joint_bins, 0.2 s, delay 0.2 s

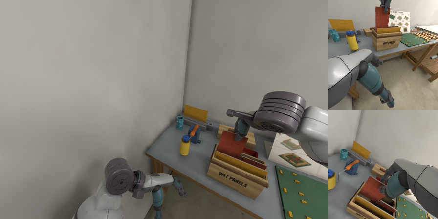R joints 77 66 -52 136 45 -100 81, 583 -289 281, 12 -1 -99, 91 -41 11, 0, tips 23 49 151, 31 69 153, 6 68 151. L joints 17 14 -15 139 52 -99 19, 375 -11 98, -40 -41 -82, -78 62 7, 119, tips 21 14 152, 30 -130 154, 6 -130 154. Torso joints 527. Base. Camera 169 6 646, 86 6 -51, 7 -100 0

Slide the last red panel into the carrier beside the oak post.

123 127 118 123 125 134 130 0 128 128 128 128 128 128 128 128 128 128 128 128 128 128 128 128 255 128 128 128 128 128 128 128 128 128 128 128 128 128
